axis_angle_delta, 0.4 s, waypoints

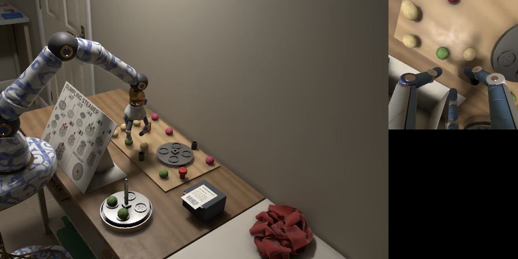R 542 -68 964, -4 8 -100, 6 -99 -8, 50, tips 0 -33 147, 28 16 146, -29 16 147. Base. Camera -181 -1222 1861, 58 62 -53, 77 -64 9

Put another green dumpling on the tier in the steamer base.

position: 1.1 5.0 -2.3; rotation: -0.05 0.27 -0.96 2.6; gripper: 5.0; index: -0.1 0.0 0.0; middle: 0.0 0.0 0.0
